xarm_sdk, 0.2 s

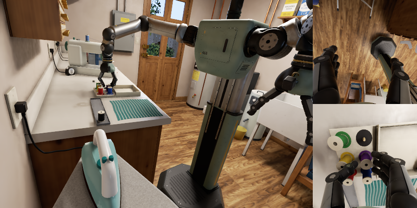R 537 -464 62, -2 1 -100, -99 12 2, 36, tips 0 -26 145, 23 24 146, 0 28 146, -23 24 146. L 348 437 221, 0 0 -100, 0 -100 0, 126, tips 0 76 145, 23 -74 147, 0 -74 147, -23 -74 147. Base. Camera 855 566 391, -54 -75 -38, -84 53 12
right.set_servo_cartesian([536.7, -463.8, 62.3, 178.6, 0.4, -96.8])
right.set_gripper_position(245)
right.move_thumb(0.0, -26.3, 145.1)
right.move_index(23.0, 23.6, 146.4)
right.move_middle(0.0, 27.7, 146.5)
right.move_ring(-23.0, 23.7, 146.4)
left.set_servo_cartesian([348.4, 437.1, 221.2, 179.9, 0.1, 0.0])
left.set_gripper_position(850)
left.move_thumb(0.0, 75.8, 144.9)
left.move_index(23.0, -74.1, 146.5)
left.move_middle(0.0, -74.1, 146.5)
left.move_ring(-23.0, -74.1, 146.5)
base.move(0.0, 0.0, 0.0)

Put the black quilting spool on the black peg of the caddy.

right.set_servo_cartesian([538.3, -462.1, 83.3, 178.6, 0.4, -96.8])
right.set_gripper_position(295)
right.move_thumb(0.0, -31.2, 145.1)
right.move_index(23.0, 29.6, 146.4)
right.move_middle(0.0, 30.5, 147.0)
right.move_ring(-23.0, 29.7, 146.4)
left.set_servo_cartesian([348.5, 437.0, 221.2, 179.9, 0.1, 0.0])
base.move(-0.1, -0.2, 0.0)
